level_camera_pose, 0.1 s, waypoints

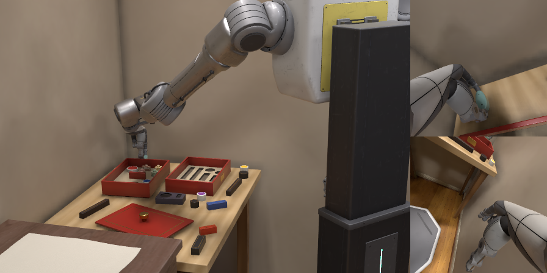R 455 753 1793, 11 99 -8, -76 13 63, 104, tips 9 -10 133, 25 112 135, 7 113 135, -11 113 131. L -244 676 2028, 10 99 1, -2 1 -100, 31, tips 13 -15 134, 16 -78 135, 7 -48 74, -11 -43 66. Base. Camera 1519, -1 29 96, 100 2 0
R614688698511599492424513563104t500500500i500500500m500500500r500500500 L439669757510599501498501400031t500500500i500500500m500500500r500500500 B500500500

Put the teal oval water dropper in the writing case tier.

R614688698511599492423514563104 L439660756510599501499501400018t501488499i501511498m500500497r500499498 B500500499
